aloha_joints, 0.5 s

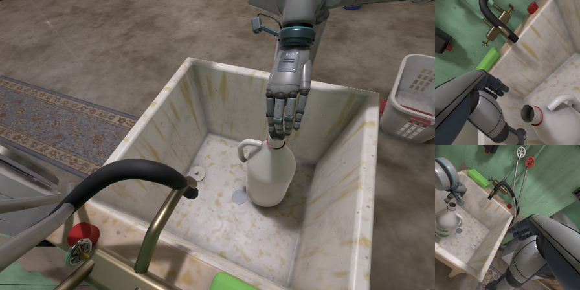R joints 145 34 85 98 83 99 -165, 433 0 666, 0 0 -100, 92 39 0, 93, tips 15 -10 122, 21 103 119, 4 105 123, -13 105 119, -28 101 98. L joints 129 72 60 115 -88 -96 91, 546 339 411, -1 18 -98, -93 -37 -6, 75, tips 15 -3 122, 21 -93 122, 4 -93 123, -12 -94 120, -28 -93 103. Torso joints 660. Camera 844 496 780, -33 -45 -83, -71 70 -10
[2.244, 1.254, 1.039, 2.006, -1.536, -1.679, 1.593, 0.81, 0.015, -0.003, 0.122, 0.021, -0.093, 0.122, 0.004, -0.093, 0.123, -0.012, -0.094, 0.120, -0.028, -0.093, 0.103, 2.528, 0.587, 1.491, 1.704, 1.453, 1.722, -2.883, 1.00, 0.015, -0.010, 0.122, 0.021, 0.103, 0.119, 0.004, 0.105, 0.123, -0.013, 0.105, 0.119, -0.028, 0.101, 0.098, 0.660]

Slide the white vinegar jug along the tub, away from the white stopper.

[2.191, 1.220, 1.032, 1.988, -1.591, -1.623, 1.617, 0.82, 0.015, -0.002, 0.122, 0.021, -0.093, 0.122, 0.004, -0.094, 0.123, -0.012, -0.093, 0.120, -0.028, -0.093, 0.103, 2.528, 0.587, 1.491, 1.702, 1.453, 1.722, -2.884, 1.00, 0.015, -0.010, 0.122, 0.021, 0.103, 0.119, 0.004, 0.105, 0.123, -0.013, 0.105, 0.119, -0.028, 0.101, 0.098, 0.660]
